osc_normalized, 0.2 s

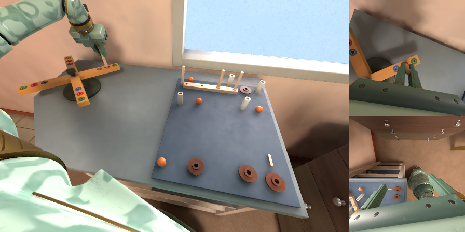R 389 -363 257, 0 1 -100, -84 -54 0, 110. L 515 598 132, 27 17 -95, 47 -88 -3, 10. Base. Head 30 52. Camera 170 36 433, 53 31 -79, 50 -87 0

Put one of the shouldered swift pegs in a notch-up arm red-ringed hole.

[0.000, 0.000, 0.000, 0.000, 0.000, 0.000, -1.00, -0.002, 0.000, -0.025, 0.000, 0.000, 0.000, 0.99, 0.000, 0.000, 0.000, 0.000, 0.000]
